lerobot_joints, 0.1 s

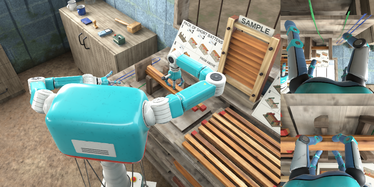R joints 66 68 -62 105 88 -89 48, 451 -315 1011, 0 0 -100, 100 3 0, 41, tips 0 -26 122, 26 0 122, 0 28 122, -28 0 122. L joints 50 49 -68 112 31 -41 -2, 496 94 931, 56 -53 -64, 16 82 -54, 100, tips 0 57 123, 90 0 114, 0 -57 123, -90 0 114. Torso joints 512. Base. Camera -686 -356 2093, 69 16 -71, 16 -98 -6
{"right_j1.pos": 65.8, "right_j2.pos": 68.0, "right_j3.pos": -61.9, "right_j4.pos": 105.0, "right_j5.pos": 88.4, "right_j6.pos": -88.9, "right_j7.pos": 48.2, "right_grip.pos": 32, "right_thumb_x.pos": 0.0, "right_thumb_y.pos": -25.9, "right_thumb_z.pos": 121.5, "right_index_x.pos": 25.6, "right_index_y.pos": 0.0, "right_index_z.pos": 121.7, "right_middle_x.pos": 0.0, "right_middle_y.pos": 28.1, "right_middle_z.pos": 122.0, "right_ring_x.pos": -28.4, "right_ring_y.pos": 0.0, "right_ring_z.pos": 122.0, "left_j1.pos": 49.9, "left_j2.pos": 49.2, "left_j3.pos": -68.2, "left_j4.pos": 111.7, "left_j5.pos": 31.1, "left_j6.pos": -41.1, "left_j7.pos": -1.7, "left_grip.pos": 79, "left_thumb_x.pos": 0.0, "left_thumb_y.pos": 57.0, "left_thumb_z.pos": 122.9, "left_index_x.pos": 90.0, "left_index_y.pos": 0.0, "left_index_z.pos": 113.8, "left_middle_x.pos": 0.0, "left_middle_y.pos": -56.6, "left_middle_z.pos": 123.2, "left_ring_x.pos": -89.6, "left_ring_y.pos": 0.0, "left_ring_z.pos": 114.2, "t1.pos": 512.2, "forward.pos": 0.0, "left.pos": 0.0, "turn_left.pos": 0.0}

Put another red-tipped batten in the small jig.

{"right_j1.pos": 67.2, "right_j2.pos": 58.9, "right_j3.pos": -63.9, "right_j4.pos": 97.3, "right_j5.pos": 84.8, "right_j6.pos": -88.3, "right_j7.pos": 49.1, "right_grip.pos": 20, "right_thumb_x.pos": 0.0, "right_thumb_y.pos": -18.1, "right_thumb_z.pos": 118.5, "right_index_x.pos": 10.7, "right_index_y.pos": -3.0, "right_index_z.pos": 115.7, "right_middle_x.pos": 4.0, "right_middle_y.pos": 13.0, "right_middle_z.pos": 116.0, "right_ring_x.pos": -16.3, "right_ring_y.pos": -3.0, "right_ring_z.pos": 117.9, "left_j1.pos": 49.9, "left_j2.pos": 49.1, "left_j3.pos": -68.2, "left_j4.pos": 111.8, "left_j5.pos": 31.1, "left_j6.pos": -41.2, "left_j7.pos": -1.7, "left_grip.pos": 79, "left_thumb_x.pos": 0.0, "left_thumb_y.pos": 56.5, "left_thumb_z.pos": 122.7, "left_index_x.pos": 94.0, "left_index_y.pos": 0.0, "left_index_z.pos": 110.2, "left_middle_x.pos": 0.0, "left_middle_y.pos": -56.3, "left_middle_z.pos": 123.0, "left_ring_x.pos": -93.2, "left_ring_y.pos": 0.0, "left_ring_z.pos": 111.3, "t1.pos": 512.3, "forward.pos": 0.0, "left.pos": 0.0, "turn_left.pos": 0.0}
